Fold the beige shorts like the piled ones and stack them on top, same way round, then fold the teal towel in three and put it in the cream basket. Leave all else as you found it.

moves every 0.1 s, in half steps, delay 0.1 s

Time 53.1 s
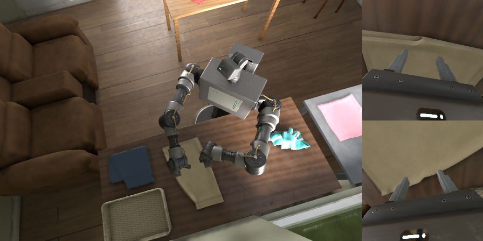C569 R473823280500600500526500403069e469739339 L523823293501600500527500404069e577732278

R499512497 L495512496
R498520495500498500500 L493520495
R498524495 L492524493
R500526494 L494528493
R502526496 L495528496499498502500
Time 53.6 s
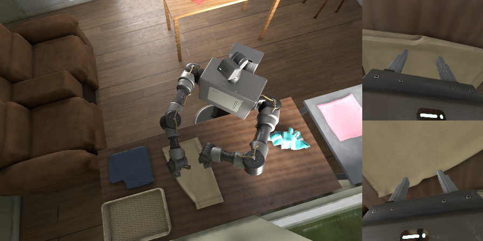C569 R473827279500600500527500404069e471742338 L522827292501600500527500404069e576735278

R501528498498498499500 L496528498
R498528499 L498526499
R500528500 L500528500
R501526498 L500526500
R500522500 L502524501
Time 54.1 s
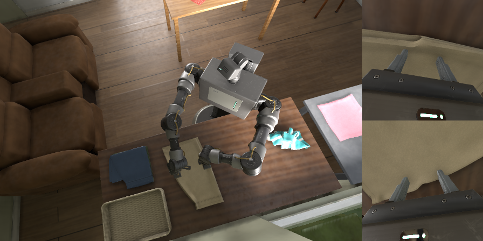C569 R473834278501600500528500404069e471747338 L521834292500600500528500404069e575740278

R500516500 L500516500
R500508500 L500508500
R500502500 L499502502
hold
hold
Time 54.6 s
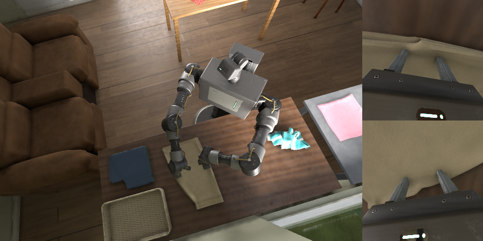C569 R473838278500600500528500404069e472750337 L521838292500600500528500404069e574743278

R500502500 L500502500
R500504500 L500504500
R500506500 L500506500
R500506500 L500506500
R500508500 L500506500
R500508500 L500506500
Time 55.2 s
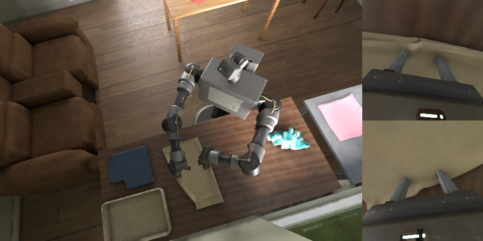C569 R473839278500600500528500404069e472750337 L521839292500600500528500404069e574744278

R502508501 L500506500
L500506500
R500508500 L500506500
hold
R500506500502500501494 L500506500500500500494
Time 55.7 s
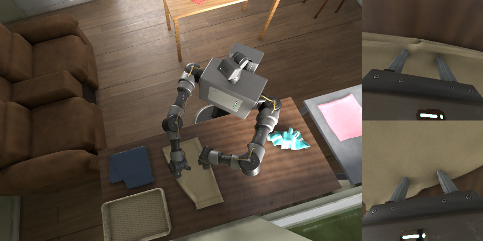C569 R473839278500600499528499404069e472751337 L521839292500600500528500404069e574744277

R500508500
R500508500500500500500
hold
hold
hold
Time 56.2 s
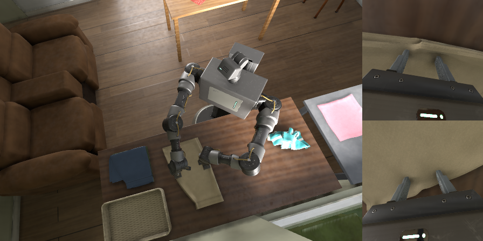C569 R473839278500600500528500404064e472751337 L521839292499600500528500404064e574744277

R500508500500500500495 L501508498501500498495
hold
L500506500500500500495
R500508500 L501506498500500500500
R500508500501500498494 L501506498500500500493
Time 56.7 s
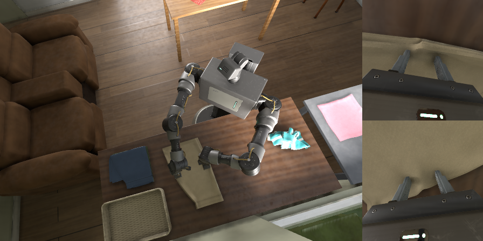C569 R473839278500600499528500404059e472751337 L521839292500600500528500404059e574744277

hold
hold
hold
R500508500500500500494 L501508498501500498495
hold
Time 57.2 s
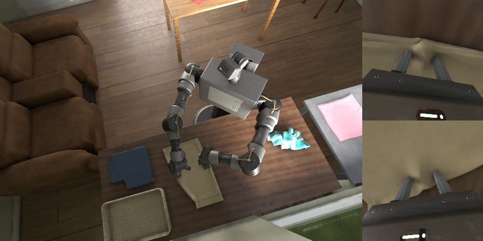C569 R473839278500600500528500404049e472751337 L521839292500600500528500404049e574744277

hold
L501506498
R500508500502500501494 L501506498500500500493
hold
R500508500500500500500
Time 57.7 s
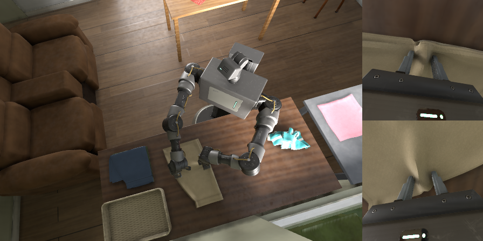C569 R473839278500600500528500404043e473751337 L521839292500600500527500404042e574744277

hold
R500508500500500500494 L500508500500500500494
hold
hold
L501506498
R500510500501500498494 L501506498501500498494
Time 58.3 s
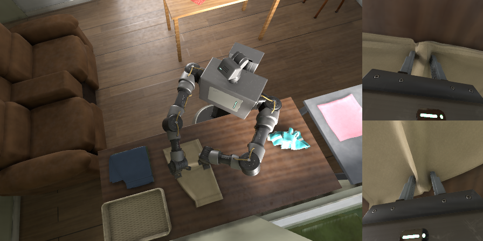C569 R473839278499600500528500404037e472751337 L521839292499600500527500404037e574744277

hold
R500508500 L501508498
hold
R500508500500500500494 L501508498500498500494
hold
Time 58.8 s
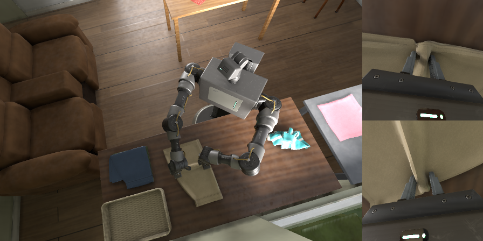C569 R473839278500600500528500404027e472751337 L521839292500600500528500404026e574744277

L500506500
hold
R500510500502500501493 L501508498500500500494
R500508500
hold
hold
